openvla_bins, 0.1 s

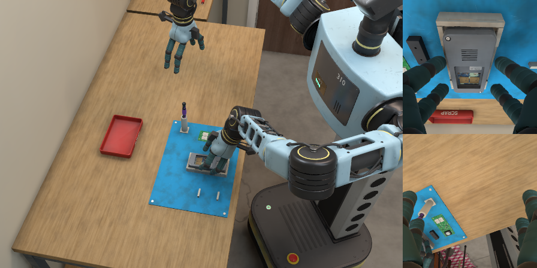R -51 -246 1393, 1 61 79, 59 -64 49, 112, tips 19 -66 131, 19 66 131, -19 65 131, -19 -66 131. L 25 76 1332, -40 51 76, -17 77 -61, 53, tips 19 35 131, 19 -34 131, -19 -34 131, -19 34 131. Base. Camera 1135, 0 -62 -79

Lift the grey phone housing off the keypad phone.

128 128 128 128 128 128 255 128 128 128 128 128 128 128 128 128 128 128 128 128 128 128 128 128 128 126 128 128 128 128 128 128 128 128 128 128 128 128 128 128 128
